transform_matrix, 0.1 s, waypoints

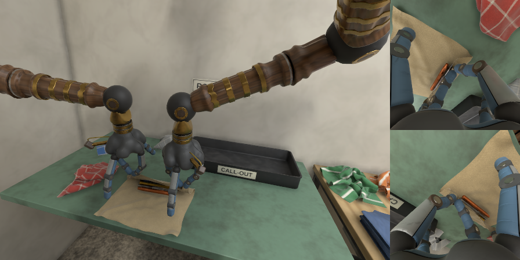R 489 -35 71, 16 0 -99, 0 100 0, 0, tips 0 -9 180, 116 0 177, 0 10 180, -115 0 177. L 489 162 71, 16 0 -99, 17 99 3, 0, tips 0 11 176, 115 0 177, 0 -8 174, -129 0 171. Base. Camera -42 -196 485, 90 22 -36, 26 -96 6
right matrix: -0.987 -0.003 0.160 0.489 -0.002 1.000 0.002 -0.035 -0.160 0.002 -0.987 0.071; gripper: 0.000; thumb: 0.000 -0.009 0.180; index: 0.116 0.000 0.177; middle: 0.000 0.010 0.180; ring: -0.115 0.000 0.177
left matrix: -0.973 0.167 0.160 0.489 0.169 0.986 0.002 0.162 -0.157 0.029 -0.987 0.071; gripper: 0.000; thumb: 0.000 0.011 0.176; index: 0.115 0.000 0.177; middle: 0.000 -0.008 0.174; ring: -0.129 0.000 0.171
base: 0.000 0.000 0.000

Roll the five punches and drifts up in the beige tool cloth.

right matrix: -0.995 -0.003 0.098 0.478 -0.003 1.000 -0.001 -0.036 -0.098 -0.002 -0.995 0.057; thumb: 0.000 0.004 0.173; middle: 0.000 -0.007 0.170; ring: -0.116 0.000 0.177
left matrix: -0.981 0.168 0.098 0.477 0.168 0.986 -0.001 0.161 -0.096 0.016 -0.995 0.056; thumb: 0.000 0.007 0.174; index: 0.117 0.000 0.176; middle: 0.000 -0.002 0.171; ring: -0.130 0.000 0.170
base: 0.000 -0.001 0.000
